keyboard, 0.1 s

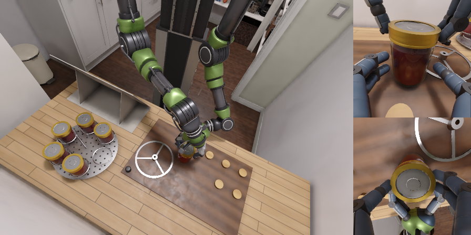R 153 675 281, 0 100 0, -80 0 60, 63, tips 0 -40 145, 12 40 147, -12 41 147. L 166 730 304, -57 22 -79, -81 0 59, 73, tips 0 44 144, 12 -46 147, -12 -46 147. Base. Camera 800, 13 83 54, 99 -15 0

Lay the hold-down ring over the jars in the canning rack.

R> a22 r7 s1 q1 x15 L> a7 r2 w2 i3 e5 l3 z2 index 0 1 0
